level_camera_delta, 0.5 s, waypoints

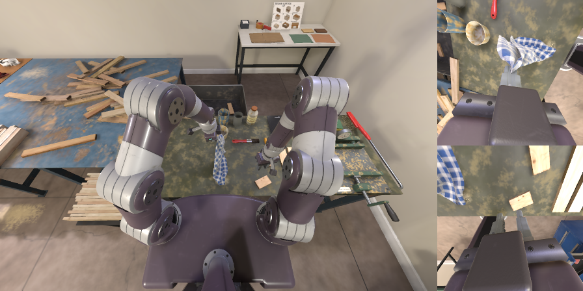R 228 710 322, -1 100 0, 98 1 19, 28. L -24 616 438, 13 97 22, 3 21 -98, 2. Base. Head 0 57. Camera 1689, 0 84 54, 100 0 0

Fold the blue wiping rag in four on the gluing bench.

R500500500500501499500 L499404501511500493499 B500500500
